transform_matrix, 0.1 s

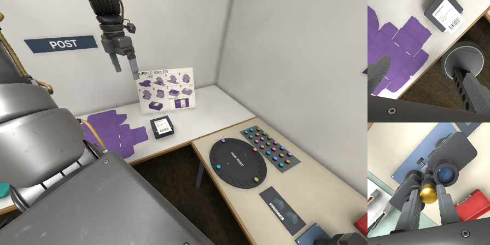R 366 -382 1069, 0 0 -100, 87 49 0, 25. L 372 529 1269, 0 0 -100, 0 -100 0, 110. Base. Head 37 44. Camera 116 49 1464, 58 44 -69, 60 -80 0
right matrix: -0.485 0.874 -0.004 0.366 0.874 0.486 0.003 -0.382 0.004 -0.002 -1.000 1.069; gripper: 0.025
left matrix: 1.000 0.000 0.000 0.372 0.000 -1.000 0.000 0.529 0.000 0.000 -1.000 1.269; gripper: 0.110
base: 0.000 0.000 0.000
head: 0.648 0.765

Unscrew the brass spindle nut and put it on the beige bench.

right matrix: -0.853 0.522 -0.005 0.366 0.522 0.853 0.001 -0.382 0.005 -0.002 -1.000 1.070; gripper: 0.000
